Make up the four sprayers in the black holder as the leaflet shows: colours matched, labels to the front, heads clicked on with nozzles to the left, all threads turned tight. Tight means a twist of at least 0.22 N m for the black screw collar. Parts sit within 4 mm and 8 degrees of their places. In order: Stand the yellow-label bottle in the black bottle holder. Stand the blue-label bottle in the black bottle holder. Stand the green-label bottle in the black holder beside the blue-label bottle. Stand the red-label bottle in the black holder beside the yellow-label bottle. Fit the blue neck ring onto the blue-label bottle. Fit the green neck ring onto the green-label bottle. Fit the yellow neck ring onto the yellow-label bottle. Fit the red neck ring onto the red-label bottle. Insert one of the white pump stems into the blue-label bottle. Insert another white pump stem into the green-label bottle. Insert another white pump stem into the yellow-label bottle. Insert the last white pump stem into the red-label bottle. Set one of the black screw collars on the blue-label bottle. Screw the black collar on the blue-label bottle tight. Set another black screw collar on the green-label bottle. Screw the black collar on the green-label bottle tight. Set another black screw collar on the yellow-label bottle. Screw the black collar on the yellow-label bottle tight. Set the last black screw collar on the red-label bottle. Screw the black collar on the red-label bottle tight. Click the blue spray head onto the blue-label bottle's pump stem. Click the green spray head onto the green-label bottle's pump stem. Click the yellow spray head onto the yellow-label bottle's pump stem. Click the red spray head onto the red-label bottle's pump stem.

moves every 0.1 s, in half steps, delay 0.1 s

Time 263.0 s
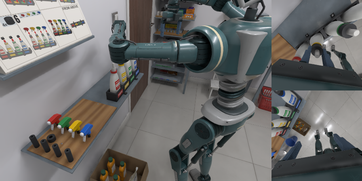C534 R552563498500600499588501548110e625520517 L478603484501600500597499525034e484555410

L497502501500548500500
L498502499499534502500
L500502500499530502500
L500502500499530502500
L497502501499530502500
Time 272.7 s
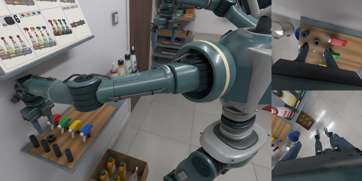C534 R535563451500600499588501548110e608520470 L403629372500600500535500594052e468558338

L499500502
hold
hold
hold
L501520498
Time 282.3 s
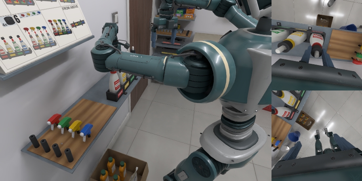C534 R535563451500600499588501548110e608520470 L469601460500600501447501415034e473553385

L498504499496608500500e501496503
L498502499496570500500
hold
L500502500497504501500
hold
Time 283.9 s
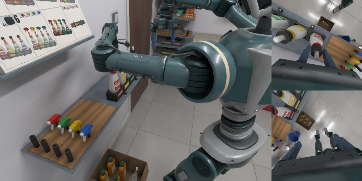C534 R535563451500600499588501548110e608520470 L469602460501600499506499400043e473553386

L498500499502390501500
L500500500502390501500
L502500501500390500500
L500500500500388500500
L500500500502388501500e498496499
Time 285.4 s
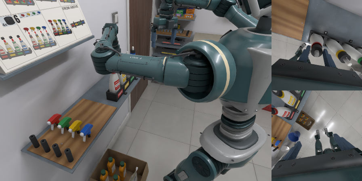C534 R535563451500600499588501548110e608520470 L469602460500600501517499599043e473555385

L498498499502388501500
L500500500502390501500
L500500500502392501500
L500500500502412501500e500498500
L500500500500434500483
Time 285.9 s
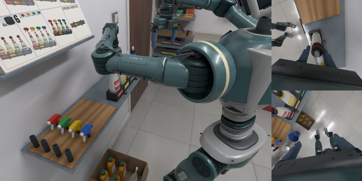C534 R535563451500600499588501548110e608520470 L469602460499600501427499568043e473555385

L500500500500462500500
L500500500501482498500
hold
L500500500500498500500
hold
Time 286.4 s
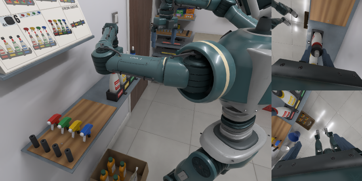C534 R535563451500600499588501548110e608520470 L469602460500600500408500540035e473555385

hold
hold
hold
L500500500500544500500
L500500500498588499500
L500500500498606499500
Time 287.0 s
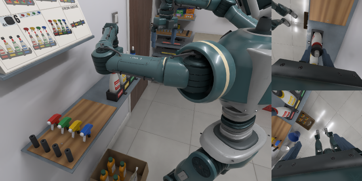C534 R535563451500600499588501548110e608520470 L469602460499600500413499550035e473555385

L500500500498608499500e499494502
L501500498496608498500
L501500498496608498500
L501502498496608498500
L501502498496610498500e500494500
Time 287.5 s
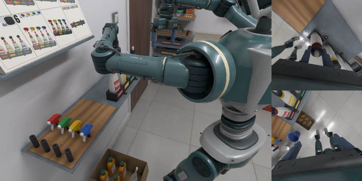C534 R535563451500600499588501548110e608520470 L469602460499600501492499600035e473555385

L501502498496608498500
L499502497496608500500
L499502497496608500500
L498502499496608500500
L498502499496608500500e502494505
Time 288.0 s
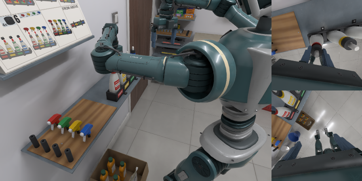C534 R535563451500600499588501548110e608520470 L469602460500600501578499562035e473554385

L498502499495608502500
L498502499496610503500
L498502499497610501500
L498502499497608501500e499492502
L500502500497608501500
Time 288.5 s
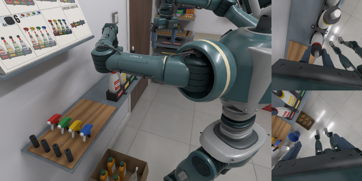C534 R535563451500600499588501548110e608519470 L469602460501600500595499470035e473554385

L500502500497610501500
L500502500497610501500
L500502500498608499500
L500502500498608499500e499494502
L500502500498608499500
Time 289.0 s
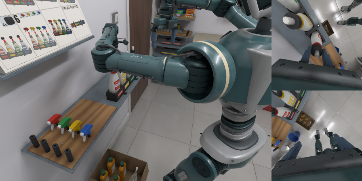C534 R535563451500600499588501548110e608520470 L469602460500600500528500404035e473553385

L500502500498610499500
L500502500496610500500
L498502499496610500500
L498502499496608498500e500494500
L499502497498600499500
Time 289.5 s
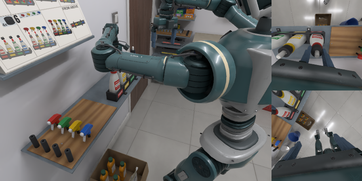C534 R535563451500600499588501548110e608520470 L469602460499600500436500424035e473553385

L499502497497564501500
L499502497497526501500
hold
hold
L498500499499496502510
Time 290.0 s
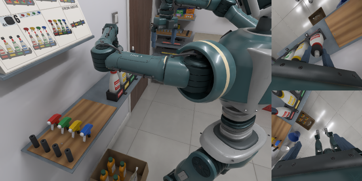C534 R535563451500600499588501548110e608520470 L469602460500600501407500463035e473552385

L498500499499486502508
L500500500499450502500
L502500501500414500500
L502500501502394501500
L500500500502388501500e500498500
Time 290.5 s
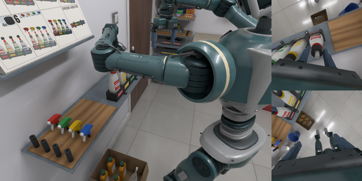C534 R535563451500600499588501548110e608520470 L469602460500600500425500434043e473553385

L500500500502388501500
L499498502503388499500
L502500501503388499500e499500502
L500500500503390499500
L500500500502390501500
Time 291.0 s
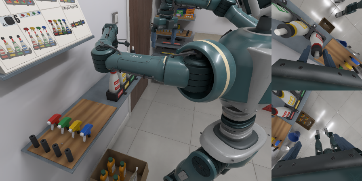C534 R535563451500600499588501548110e608520470 L469602460501600500516500401043e473553385

L500500500500388500500
L502500501501388498500e500500500
L499500502503388499500
L500500500502390501500
L500500500502390501500
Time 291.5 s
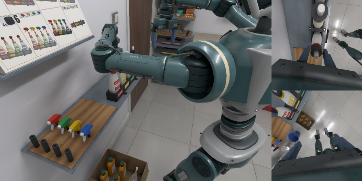C534 R535563451500600499588501548110e608520470 L469602460501600501592499460043e473553385

L500500500502388501500e499498497
L500500500503388499500
L500500500503390499500
L500502500503390499500
L500500500502390501500e500500500
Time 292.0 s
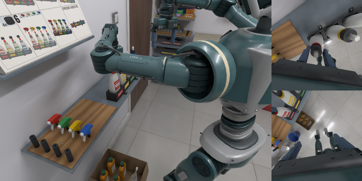C534 R535563451500600499588501548110e608520470 L469602460500600502583499556043e473554384

L500498500502388501500
L500500500503388499500
L500502500503388499500e500502500
L500500500503388499500
L500498500503388499500
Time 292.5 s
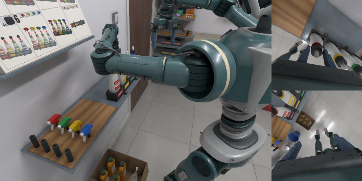C534 R535564451500600499588501548110e608519470 L469603460499600502497498600043e473555384

L500500500503390499500e500496504
L500500500500394500500
L500500500500412500500
L500500500502434501483
L498500499502460501500
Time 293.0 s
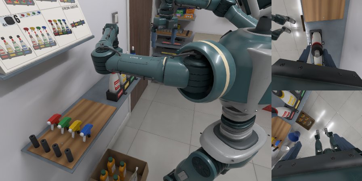C534 R535563451500600499588501548110e608520470 L469602460499600501418499557043e473555385

L500500500500482500500
L500500500500494500500
hold
hold
hold
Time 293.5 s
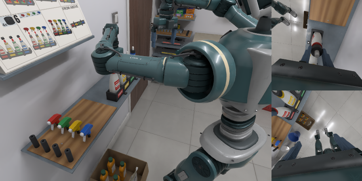C534 R535563451500600499588501548110e608520470 L469602460499600501408498540034e473555385

hold
L500500500498544499500
L500500500498588499500
L500500500497608501500
L500500500496608500500e500490500
L500500500496608500500
